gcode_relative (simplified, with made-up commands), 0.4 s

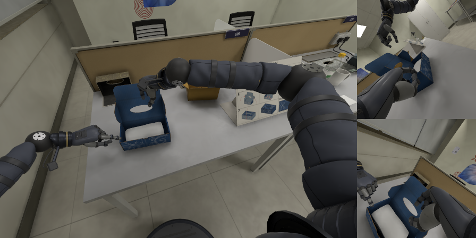R 581 15 237, 8 25 -97, 86 47 19, 17, tips 14 24 125, 15 69 125, 6 43 74, -10 40 66, -21 39 59. L 538 221 57, 22 -38 -90, -15 90 -41, 0, tips 33 -78 94, 29 -110 121, 5 -40 64, -10 -38 59, -22 -37 54. Base. Head -12 48. Camera 126 -17 609, 65 -14 -74, -21 -98 0

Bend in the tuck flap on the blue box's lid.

T1 G91 G1 X8.1 Y-5.7 Z17.1 A1.6 B1.7 C4.5 S16.9
